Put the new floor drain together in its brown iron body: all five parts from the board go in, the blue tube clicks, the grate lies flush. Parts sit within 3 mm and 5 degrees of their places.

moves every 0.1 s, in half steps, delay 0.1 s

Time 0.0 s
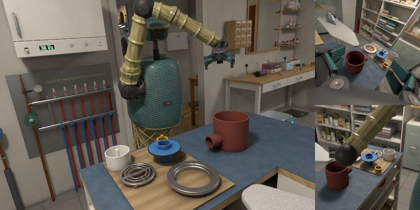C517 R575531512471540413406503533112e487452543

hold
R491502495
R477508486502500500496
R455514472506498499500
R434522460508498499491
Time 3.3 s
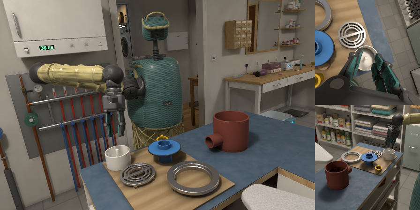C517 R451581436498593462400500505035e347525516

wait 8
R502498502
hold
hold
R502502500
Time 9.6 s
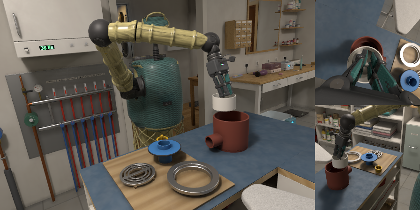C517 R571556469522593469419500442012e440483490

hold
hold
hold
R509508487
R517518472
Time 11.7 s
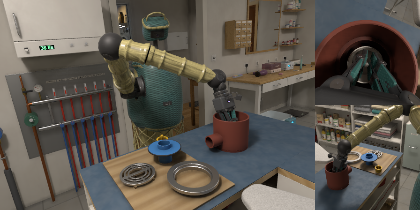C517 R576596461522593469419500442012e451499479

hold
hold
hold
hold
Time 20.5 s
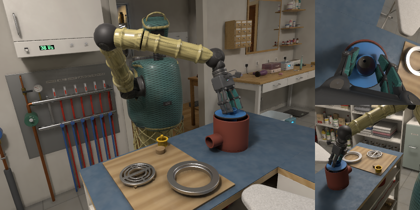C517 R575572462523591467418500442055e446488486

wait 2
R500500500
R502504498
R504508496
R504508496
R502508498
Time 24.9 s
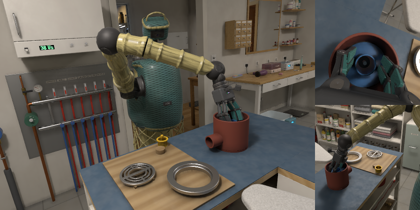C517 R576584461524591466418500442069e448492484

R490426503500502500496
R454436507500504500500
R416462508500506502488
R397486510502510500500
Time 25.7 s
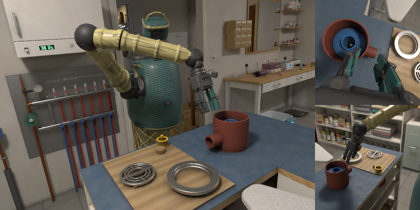C517 R546571464520591465413500451045e416487492

R391518511500516502497
R393520513500514502500
R393522513502514502500
R393526511502514502500
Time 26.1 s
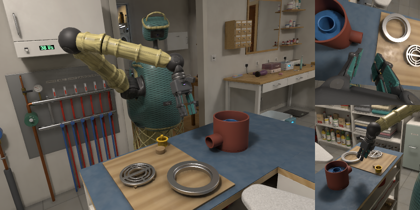C517 R523575466517591462408500460036e395490498

R397530510500512502500
R411536511500510502500e418542522
R427538509500506502500
R452538505500504502500
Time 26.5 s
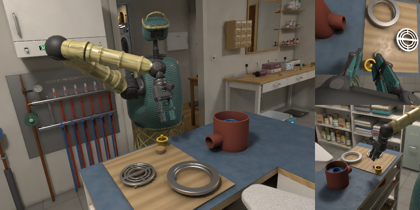C517 R504581468514591461406501467036e380496502

R478530502
R494518503
hold
hold
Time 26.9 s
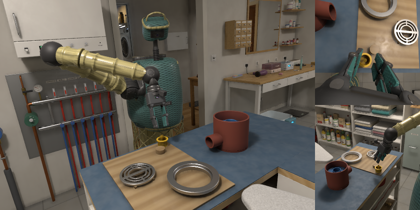C517 R497587468513591461405500469036e374501503

hold
R502500500
hold
hold
R503516494
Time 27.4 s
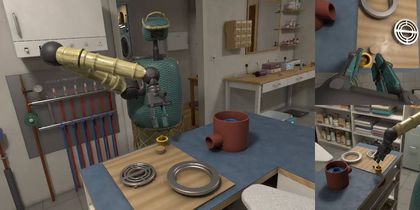C517 R497587469512591461405500469036e375501503

R509532487
R509542487
R505544489
R502536496
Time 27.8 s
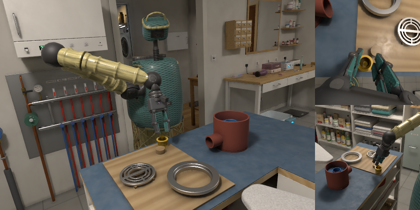C517 R498594466512591462405500469036e377502500

R502526500
R500514500
R500504502
hold
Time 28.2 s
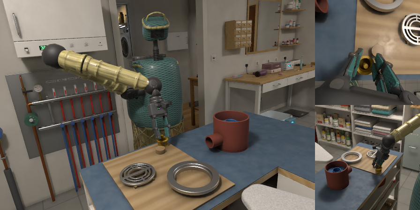C517 R498599466512591461405500469036e379504498

hold
R502500500500500500464
hold
hold
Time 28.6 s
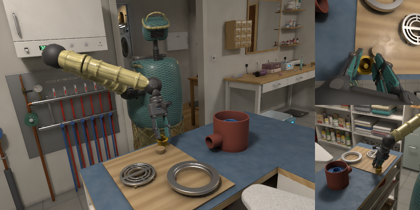C517 R498599466513591461405500469022e379504498

hold
hold
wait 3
R502482500
R506462499
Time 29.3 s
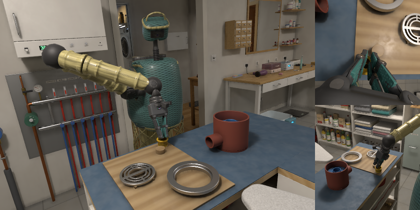C517 R498599466513591461405500469012e379504498

R522440500500498500500
R544428498500494500500
R566428495500492500500
R578432494500492500500e561462488
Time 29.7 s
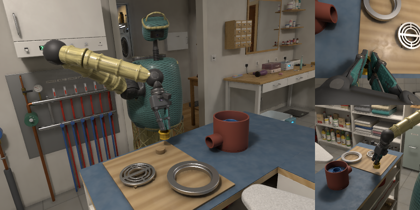C517 R505586465514591462406500466012e385496500

R586440493500492500500
R590446493500490500500
R594450493500488500500
R594452493500488498500
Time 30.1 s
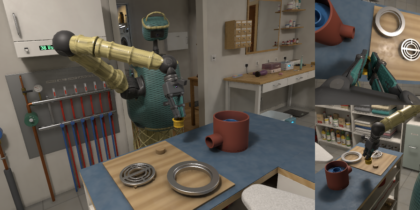C517 R521574464515592463408499461012e397490497

R592452493500488498500
R594452493500488498500
R596454494500488498500
R596456494498490498500
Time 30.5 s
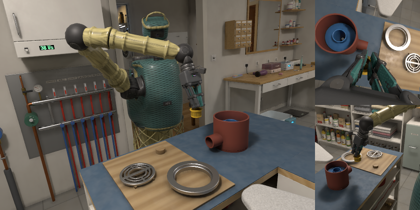C517 R541564463519592465412500453012e414484494

R596462492498490498500
R598474492500490498500
R596500492500490498500e585510481
R588528493498492498500e580518478
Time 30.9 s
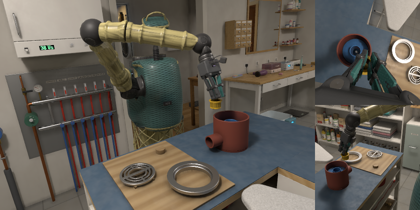C517 R563556461521592466416500446012e432482492

R558554496498494498500
R528564497
R506556499
R500538500
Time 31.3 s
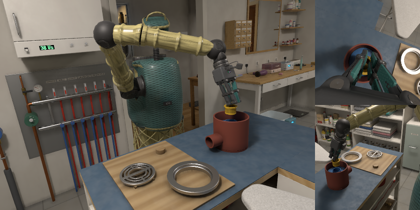C517 R576567460523591467418500443012e446487487

R498518502
hold
R500500500
R500500500
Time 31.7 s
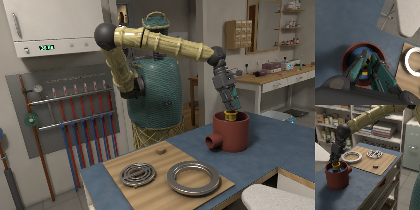C517 R576570460524591467418500442012e446488486

hold
hold
hold
hold
hold
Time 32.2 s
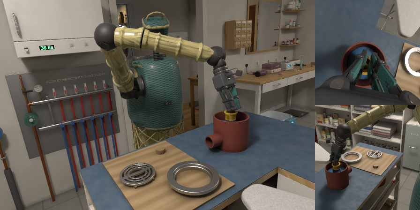C517 R576570460524591467418500442012e446488486

R500504500
R502508500
R502512500
R502510502
R500510502
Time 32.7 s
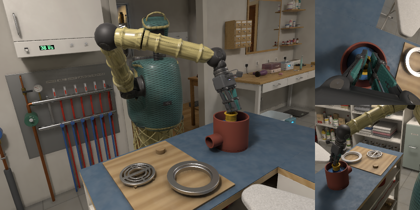C517 R576572460524591467418500443012e447488486

R500510502
R500512500
R500512500
R500512500
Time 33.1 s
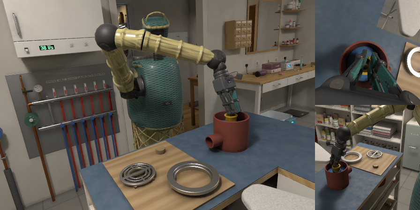C517 R576575460524591467418500442012e447489485

R500510500
R500510500
R500510502
R500510502
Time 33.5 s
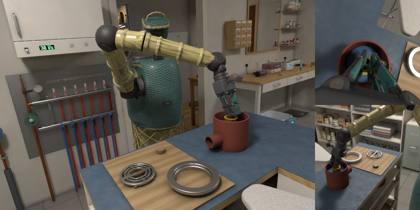C517 R576577460524591467418500442012e448490485

R500510500
R500512500
R500512500
R500510500
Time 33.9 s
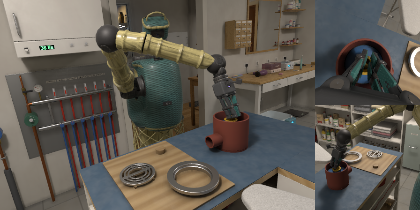C517 R576580460524591467418500443012e448491484

R500508502
hold
hold
R500500500
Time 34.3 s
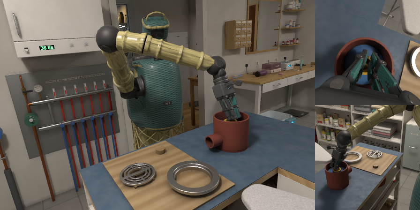C517 R576581460524591467418500442012e448491484

hold
hold
hold
R500500500500500500518
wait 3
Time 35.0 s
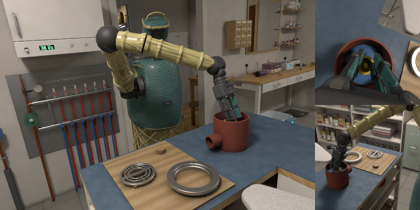C517 R576581460524591467418500442030e448491484

hold
hold
R502486500
R502468500
R498444498500502500500
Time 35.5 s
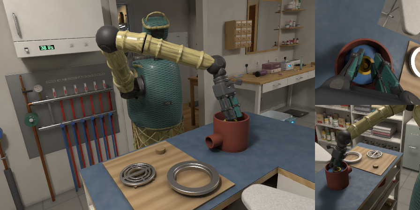C517 R576579460524591467418500442030e448490484

R491430489502504500503
R476442460502508500500
R459466432504514500507
R449496415504516498500
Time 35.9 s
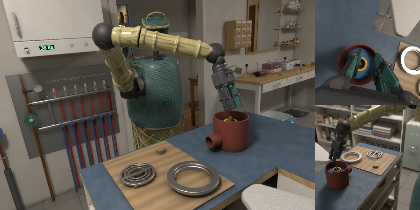C517 R571566452522592467415501448037e442488486

R449520413504518498505
R449534417504520498500
R452540418506522497503
R450542419512522499500
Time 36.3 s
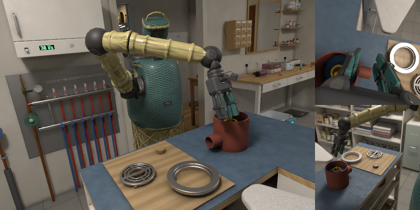C517 R562571436520593467409505459045e437492483

R450540421516520502500
R452542424523520508500
R457542430527520509500
R457544430527518511500
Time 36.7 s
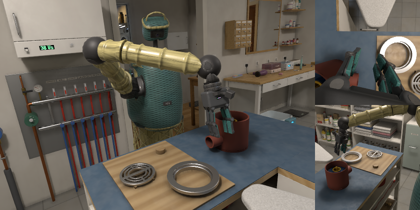C517 R551580419512597479404507475045e434502478

R457548432525516514500
R464552443521512514500
R473552454515510511500
R483542472509506507500
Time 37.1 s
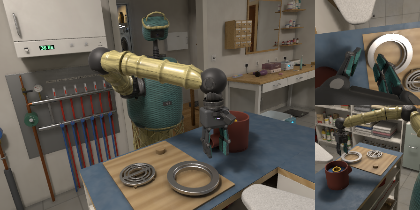C517 R542592404502600498401501487045e442515470

R491530487
R496514496
R500504500500500500500
hold
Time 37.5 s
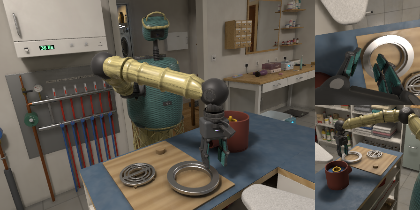C517 R540596402500600500401500488045e443518469

hold
hold
R500498502
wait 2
R500514502
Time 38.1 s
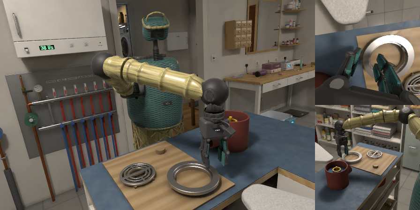C517 R540596402500600500401500488045e443518469

R500528504
R498534502
R498532502
R500526502
